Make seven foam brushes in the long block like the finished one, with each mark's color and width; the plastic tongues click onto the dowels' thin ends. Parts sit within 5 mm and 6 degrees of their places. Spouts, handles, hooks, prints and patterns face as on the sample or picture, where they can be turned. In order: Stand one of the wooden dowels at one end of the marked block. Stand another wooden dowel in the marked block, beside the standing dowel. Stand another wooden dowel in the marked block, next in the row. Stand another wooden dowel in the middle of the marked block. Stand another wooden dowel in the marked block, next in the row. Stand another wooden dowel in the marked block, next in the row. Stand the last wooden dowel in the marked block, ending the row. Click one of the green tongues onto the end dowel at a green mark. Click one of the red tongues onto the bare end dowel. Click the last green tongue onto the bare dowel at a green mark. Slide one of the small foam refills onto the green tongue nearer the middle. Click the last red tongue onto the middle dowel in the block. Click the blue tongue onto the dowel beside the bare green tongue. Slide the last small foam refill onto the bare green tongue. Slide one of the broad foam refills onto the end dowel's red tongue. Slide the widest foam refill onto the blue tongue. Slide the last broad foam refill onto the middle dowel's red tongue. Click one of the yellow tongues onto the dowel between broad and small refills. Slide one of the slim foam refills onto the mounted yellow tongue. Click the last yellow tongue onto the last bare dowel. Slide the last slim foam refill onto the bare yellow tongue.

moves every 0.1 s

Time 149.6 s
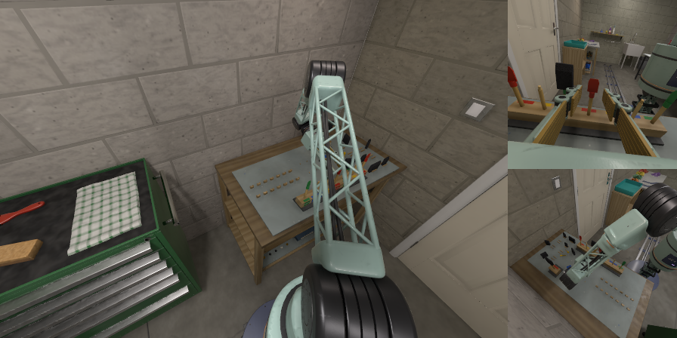C544 R606675433545534417412500452055e558561423

R496489509502498504500
R496488514505495508500
R498490518507492513500
R501492523509491515500
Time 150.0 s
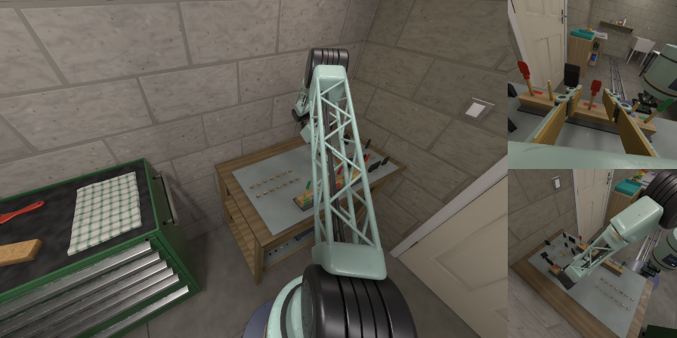C544 R605671439546544423416493446055e556552420

R504496527510491516500
R505499529510491516500
R506500530510491516500
R506501531510491516500
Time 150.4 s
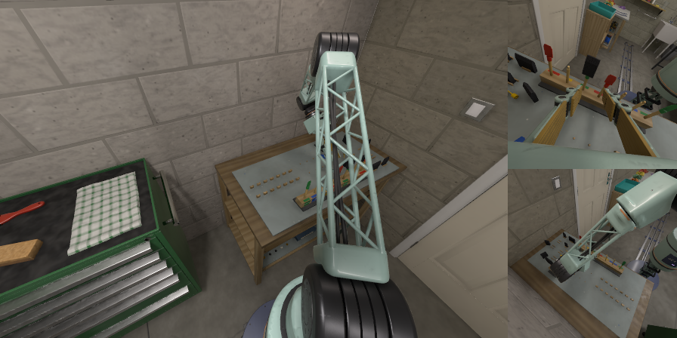C544 R607670452542565437429481433055e558541416

R506500532510490516500
R505501532511490516500
R505501532511491516500
R506503530511491515500
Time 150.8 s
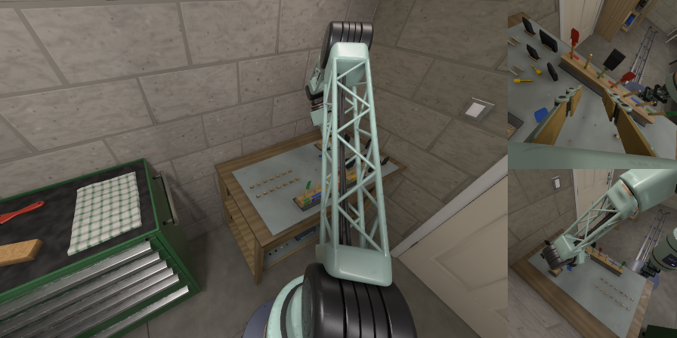C544 R609670464535579450442477422055e563534412

R505507530511490516500
R505509528511490516500
R506512528511491516500
R505515526510491516500
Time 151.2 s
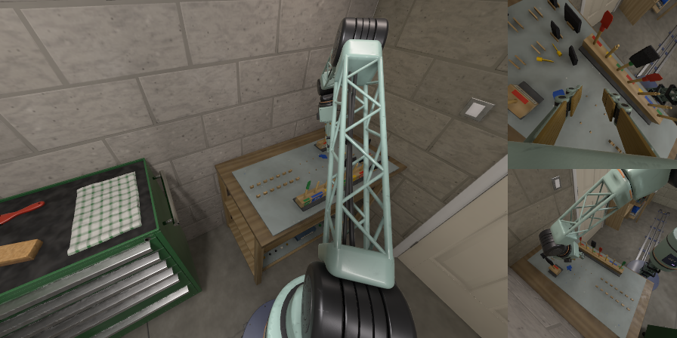C544 R612675478519592467461477411055e571532410

R504518525510491516500
R504520524511491517500
R504521524511491517500
R505522524511491517500
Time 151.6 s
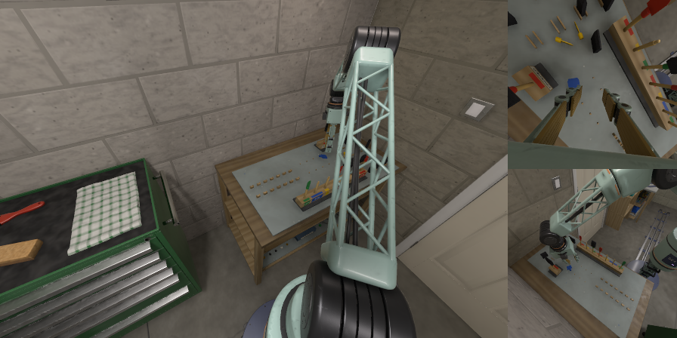C544 R613682487503598479476480405055e581536409

R504523523511491516500
R504522520511491516500
R502521517511492517500
R501519511510492517500
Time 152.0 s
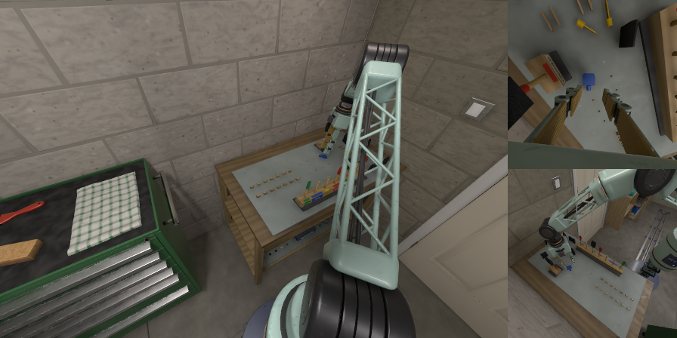C544 R614692496480598492495491401055e592546409

R500517505510492516500
R500512502508494512500
R500508500506497508500
R500504499503499504500
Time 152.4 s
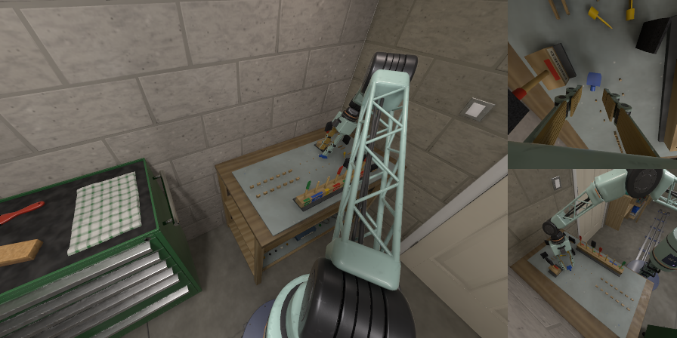C544 R614696497467594499504500400055e601552408

R500501499
hold
hold
hold
R500504500
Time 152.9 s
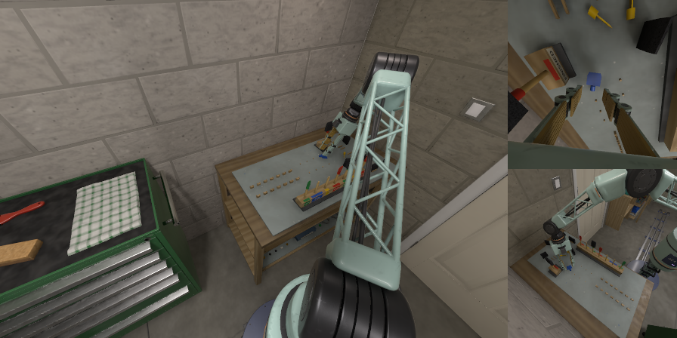C544 R614696497466594499503500400055e602552408

R500509500
R500515500
R500518500
R500516500
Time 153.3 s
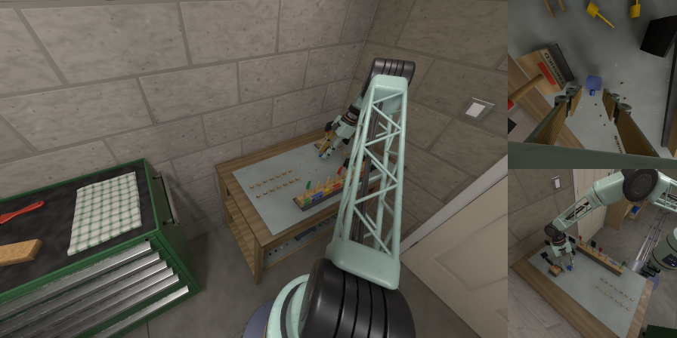C544 R614701497466594499504500400055e602556409

R500512500
R500505500
R500503500
hold
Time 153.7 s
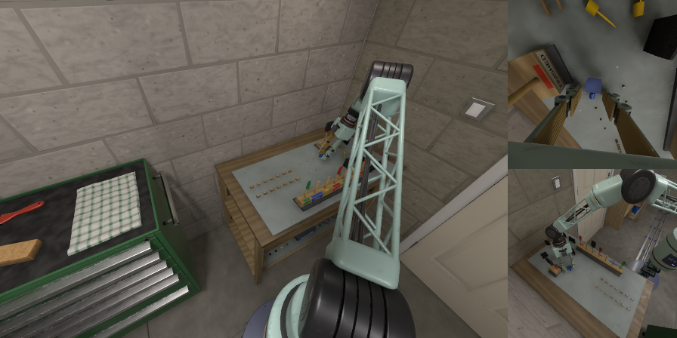C544 R614705497466594499503500400055e602559409

R500501500
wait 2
R500500500500500500460
R500500500500500500460
R500500500500500500460
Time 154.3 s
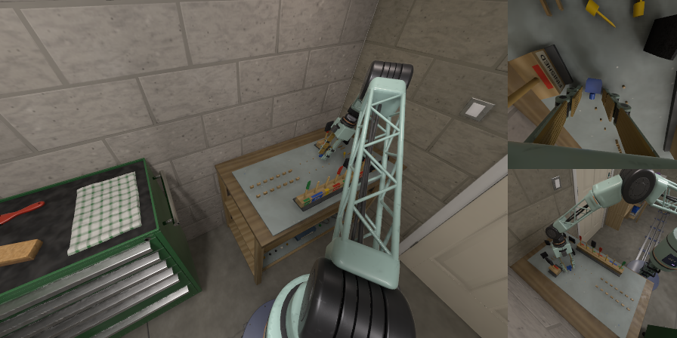C544 R614705497466594499503500400053e602559409

R500500500500500500460
R500500500500500500490
R500500500500500500490
R500500500500500500490
R500498500
R500495500
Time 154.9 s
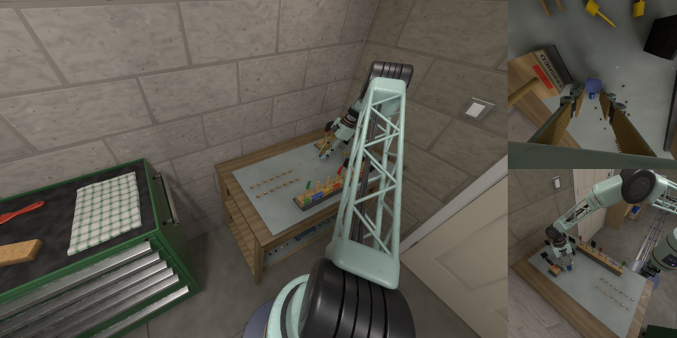C544 R614705497466594499503500400039e602558409

R500490499499501498500
R499485498498502496500
R495479490495504491500
R491475481492507486500
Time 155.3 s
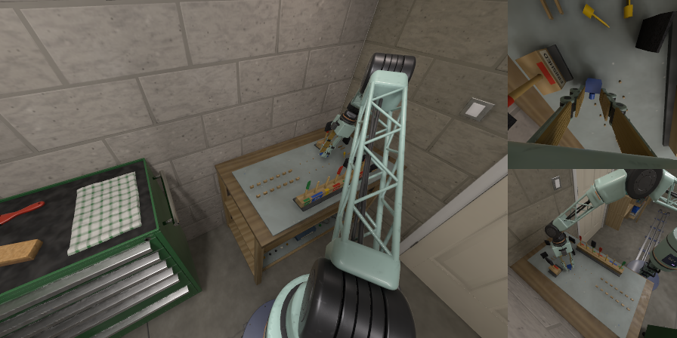C544 R614700496470595499501499400039e599551408

R487472474490508483500
R487472471489507483500
R487473471488507483500
R486473471488507483500
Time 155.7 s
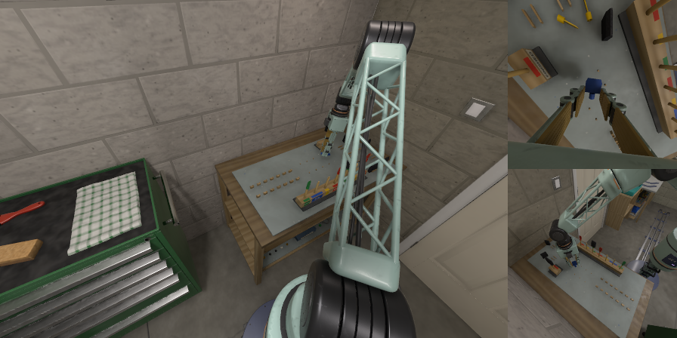C544 R609689485490599490488489401039e584531405

R486472471488508483500
R486473470488508483500
R487474470488508483500
R486475470488508483500
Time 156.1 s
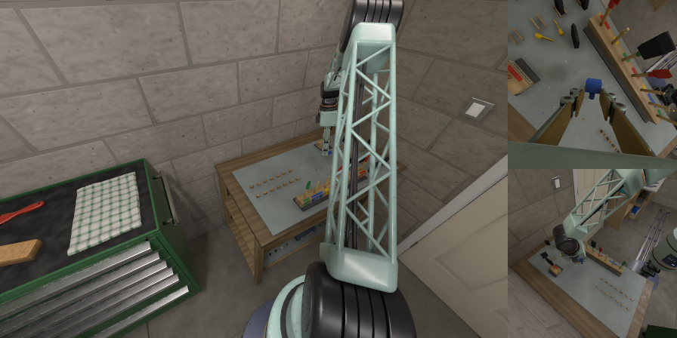C544 R602676471514596475470480407039e570520404

R486478469488508483500
R485481468488508483500
R484485467488508483500
R484489465488509483500
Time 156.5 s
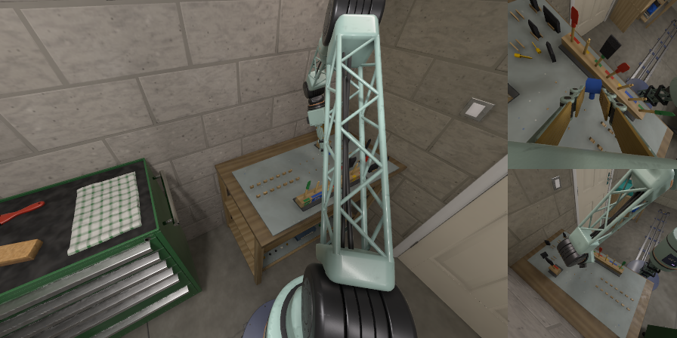C544 R596668458531586460454476414039e557517404

R483493464488509484500
R483496463488509484500
R482498462488509483500
R482499462488509483500
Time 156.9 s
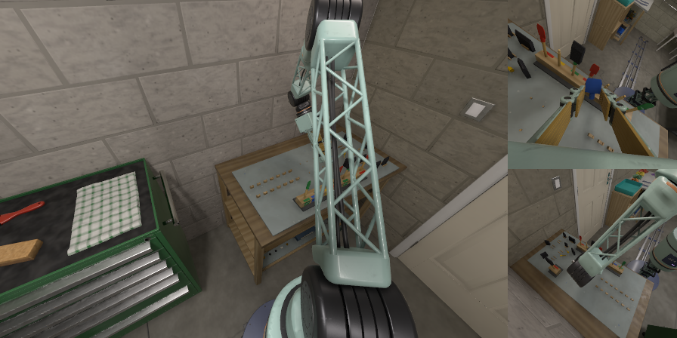C544 R589666442543571444439478424039e547521407

R481500462488509484500
R482501462489509484500
R483501464489509484500
R484501465489509484500
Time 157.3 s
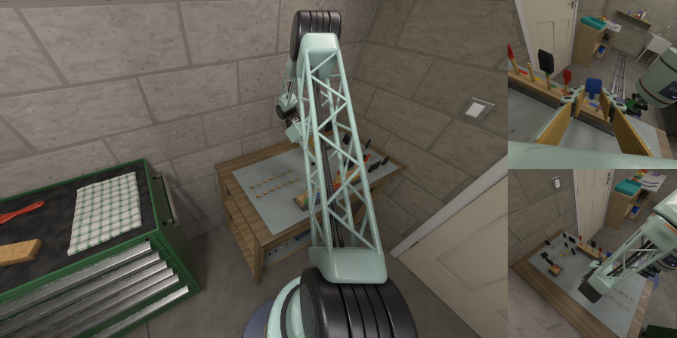C544 R582665428549554432427483434039e539529412

R485503470489509484500
R488506475489509484500
R493510485489509484500
R497513493490509485500
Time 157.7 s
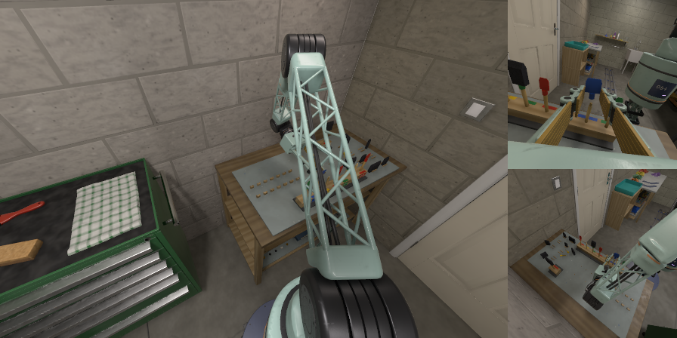C544 R576668416550530419416494446039e535545419

R499512497492507488500
R500509498494504492500
hold
R500502500
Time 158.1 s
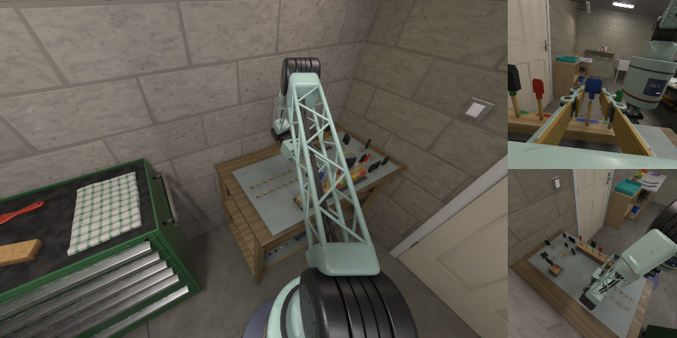C544 R576671415547516413412500452039e536559423

hold
hold
hold
R500504500
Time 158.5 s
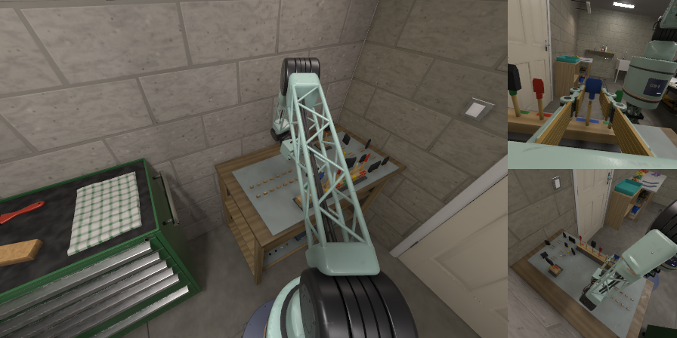C544 R576672416547517414412500452039e536559423

R501507500
R501508500
R500507500
R500504500
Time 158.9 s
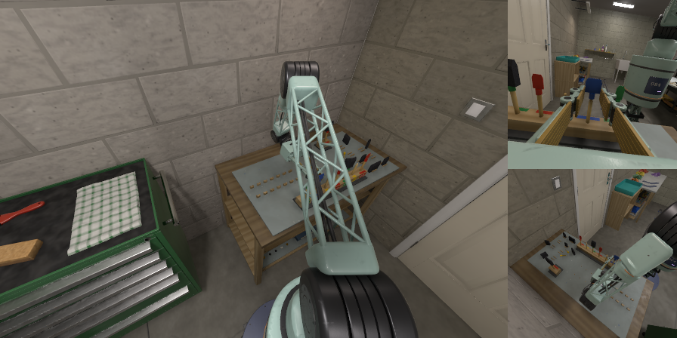C544 R576674416547516413412500452039e536562424

hold
hold
R500502500
R500505500
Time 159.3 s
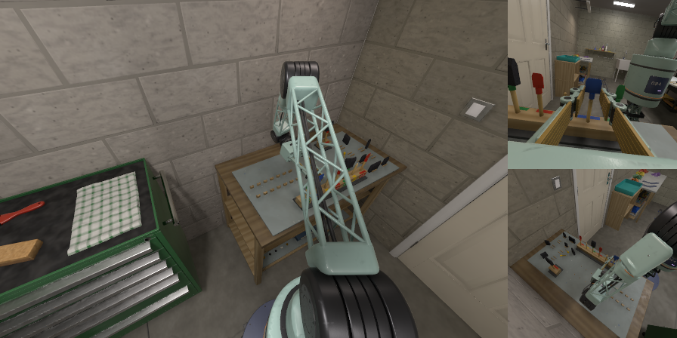C544 R576675416547517414412500452039e536562424

R500507500
R500508500
R500507500
R500507500
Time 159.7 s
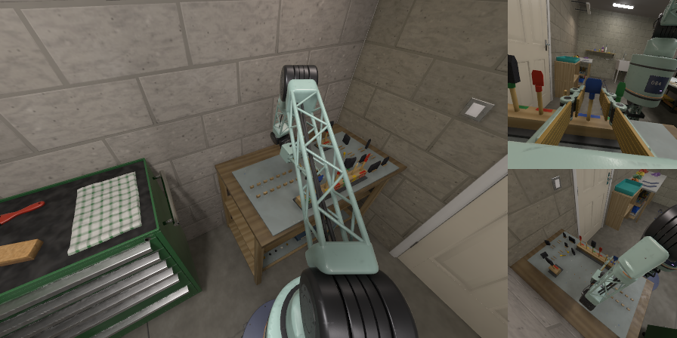C544 R576677416547515413412500452039e536565425

R500505500
R500501500
R501498499
R501496499
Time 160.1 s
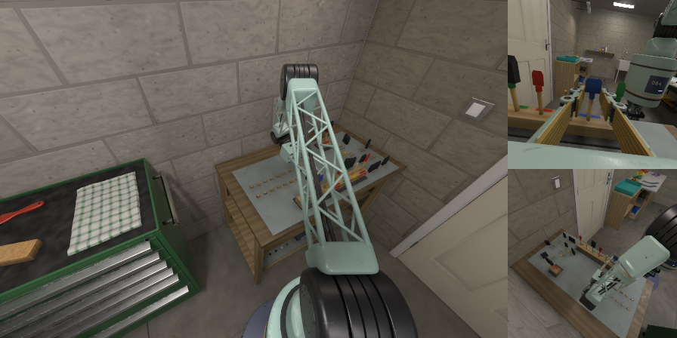C544 R576676416547516414412500452039e536564425

R500496500
hold
hold
hold
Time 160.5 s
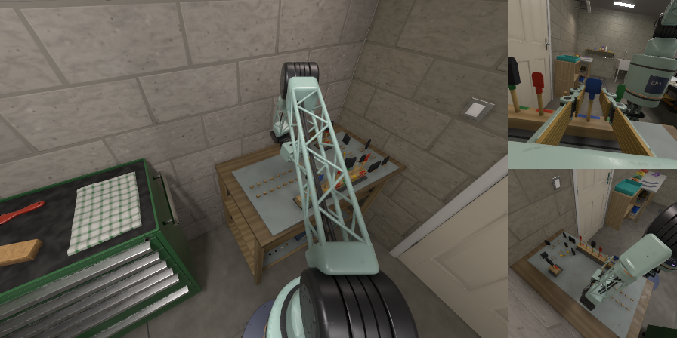C544 R576676416547517413412500452039e536562424

R500502500500500500513
R500504500
hold
R500501500
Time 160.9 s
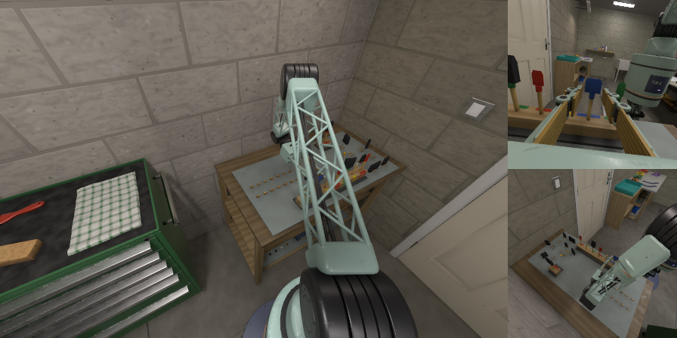C544 R576677416547517413412500452052e536563425

hold
hold
R499498501
R498496504
R496491508500498501500
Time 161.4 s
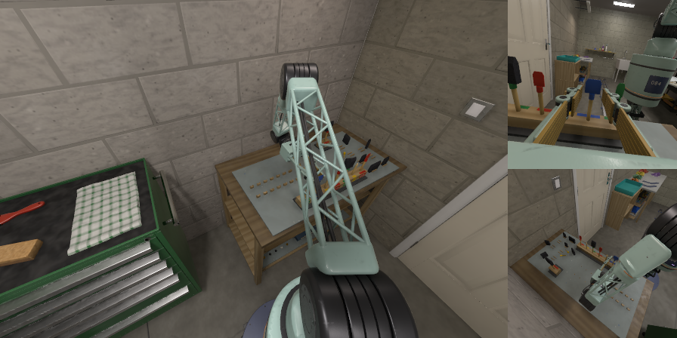C544 R576676416547517413412500452052e536563425

R497487512500496502500
R509487520500491506500
R525491528500486509500
R536495532500484510500
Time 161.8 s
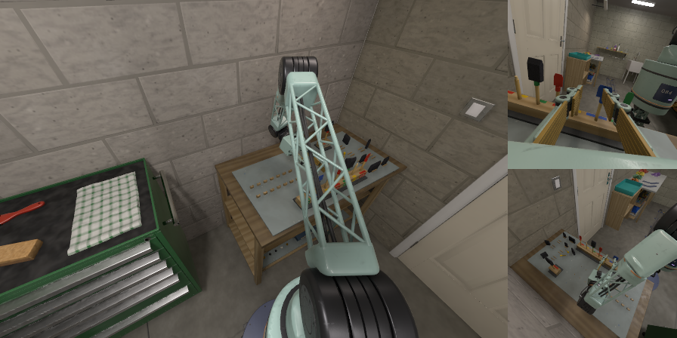C544 R582671426557522421421491440052e534558423

R541497534501483510500
R543498535501482510500
R544499535501481510500
R544501536501481510500
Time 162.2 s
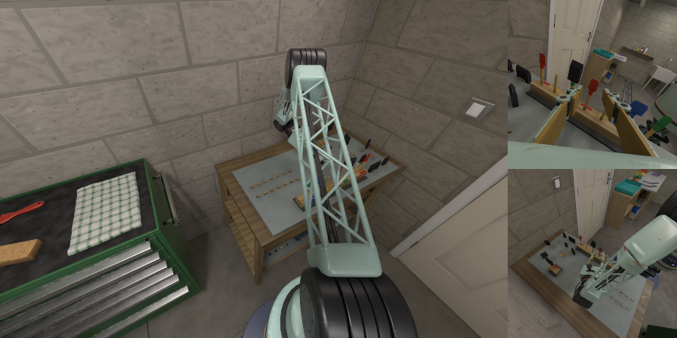C544 R600670441570532436439481424052e539552421

R544501536502481510500
R544500536502481510500
R544500535502481510500
R544500535502480510500
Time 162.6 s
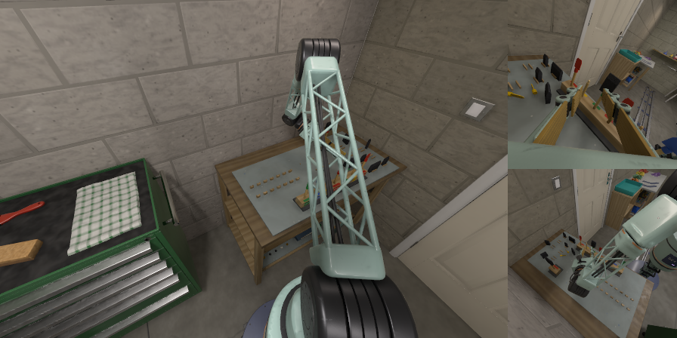C544 R618670456577543454462474411052e547545419

R543501535502480511500
R544501536502481511500
R544500536502481511500
R543500535503481511500
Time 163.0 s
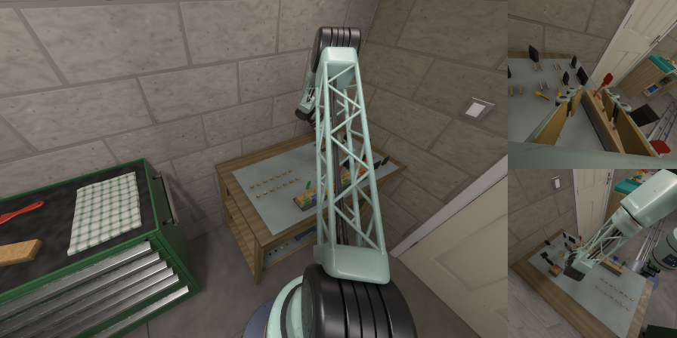C544 R637671471579556474489470405052e557537414

R544500535503481511500
R544501535502481511500
R544501536502481511500
R543500535503481511500
